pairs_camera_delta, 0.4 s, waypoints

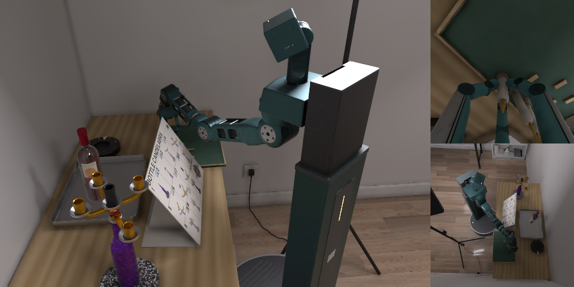R -220 -52 1719, 2 85 52, 42 47 -78, 14, tips 0 -15 152, 14 8 152, -12 7 152. Base. Camera 901, -2 -85 -52

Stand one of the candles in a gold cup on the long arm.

position x=-1 y=-25 z=-15 grip=-13 thumb thumb_x=+0 thumb_y=+10 thumb_z=-5 index index_x=-14 index_y=-7 index_z=-8 middle middle_x=+14 middle_y=-8 middle_z=-8
